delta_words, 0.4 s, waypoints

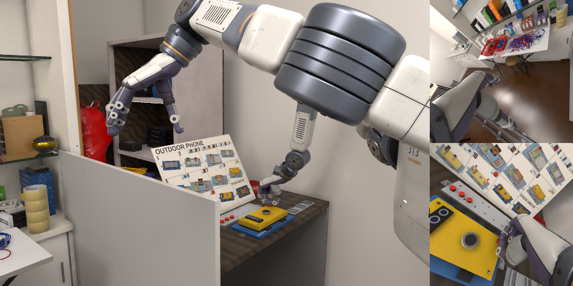R 197 459 1173, 0 100 0, -73 0 68, 0, tips 17 40 105, 20 50 106, 6 43 65, -10 41 58, -22 41 53. L -128 86 622, 0 100 0, 100 0 1, 96, tips 15 12 123, 21 -106 124, 4 -106 125, -13 -107 122, -28 -104 102. Base. Camera 1311, 0 18 98, 100 1 0

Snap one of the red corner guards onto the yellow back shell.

R up 1 near 1 tipaway 0 open 11t500488502i498515501m500499507r500499506l500499507 L right 0 B500500500
